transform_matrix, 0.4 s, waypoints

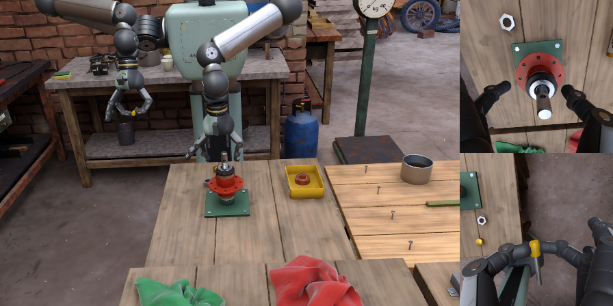R 436 -246 1041, 28 0 -96, -1 -100 -1, 7, tips 0 -15 127, 23 78 145, 0 10 132, -23 78 145. L 570 38 946, -1 2 -100, 17 99 2, 72, tips 0 46 145, 23 -101 131, 0 -44 146, -23 -102 130. Base. Camera 1661 84 1544, -88 -2 -47, 1 100 -5
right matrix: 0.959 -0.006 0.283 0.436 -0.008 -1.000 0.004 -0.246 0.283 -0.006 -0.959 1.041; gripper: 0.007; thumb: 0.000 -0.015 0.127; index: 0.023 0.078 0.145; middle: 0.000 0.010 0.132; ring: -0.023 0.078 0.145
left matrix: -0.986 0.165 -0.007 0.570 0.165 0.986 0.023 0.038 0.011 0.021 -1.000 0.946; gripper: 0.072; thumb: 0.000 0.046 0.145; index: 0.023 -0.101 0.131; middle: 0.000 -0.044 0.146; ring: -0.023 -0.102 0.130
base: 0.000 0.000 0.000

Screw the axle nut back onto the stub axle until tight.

right matrix: 0.959 -0.006 0.282 0.437 -0.007 -1.000 0.002 -0.246 0.282 -0.004 -0.959 1.040; gripper: 0.000; thumb: 0.000 -0.007 0.123; middle: 0.000 -0.006 0.120
left matrix: -0.992 -0.128 -0.003 0.474 -0.128 0.992 0.001 -0.017 0.003 0.001 -1.000 0.834; gripper: 0.073; thumb: 0.000 0.047 0.145; index: 0.023 -0.103 0.128; middle: 0.000 -0.044 0.147; ring: -0.023 -0.102 0.129
